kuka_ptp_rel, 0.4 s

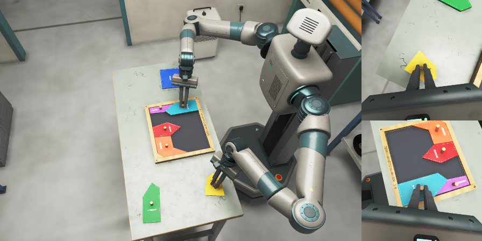R joints 71 45 -73 123 -102 77 11, 535 -114 46, 14 36 -92, 91 -42 -3, 13. L joints 82 65 -91 137 -118 91 104, 492 348 24, 29 17 -94, 53 -85 1, 13. Torso joints 630. Base. Camera 758 757 1231, -13 -54 -83, -97 22 1

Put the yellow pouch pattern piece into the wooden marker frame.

R: PTP_REL {A1 -0.59, A2 0.10, A3 -0.32, A4 -0.01, A5 -0.80, A6 -0.45, A7 -0.69}
R: GRIP(0.0)
L: GRIP(0.0)
